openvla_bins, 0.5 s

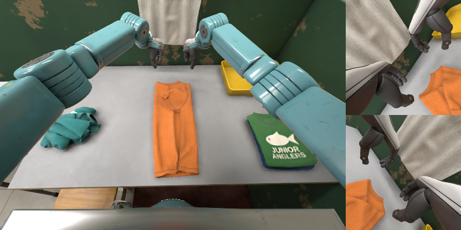R 76 -234 675, 0 56 83, -30 -79 53, 37, tips 15 21 125, 21 73 125, 4 73 126. L -71 -237 677, 0 56 83, -29 80 -53, 37, tips 15 -21 124, 21 -73 125, 4 -73 125. Base. Head 0 56. Camera 587, 0 -56 -83

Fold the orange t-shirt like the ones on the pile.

128 152 163 126 128 128 98 128 128 128 128 128 128 128 128 128 128 152 163 126 128 128 98 128 128 128 128 128 128 128 128 128 128 128 128 128 128
